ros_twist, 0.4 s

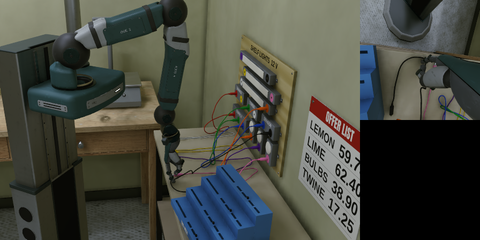R 377 208 64, 76 10 -64, -65 16 -75, 0, tips 33 78 94, 33 121 115, 5 41 64. Base. Camera 879 -1003 854, -37 84 -41, 91 41 2

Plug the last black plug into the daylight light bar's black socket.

twist: {linear: {x: 0.016, y: 0.004, z: -0.001}, angular: {x: -0.03, y: 0.03, z: 0.04}}
gripper: {position: 0.000}
thumb: {thumb_x: 0.000, thumb_y: 0.000, thumb_z: 0.000}
index: {index_x: -0.004, index_y: -0.007, index_z: 0.008}
middle: {middle_x: 0.000, middle_y: 0.000, middle_z: 0.000}
cmd_vel: {linear: {x: 0.000, y: 0.000}, angular: {z: 0.000}}
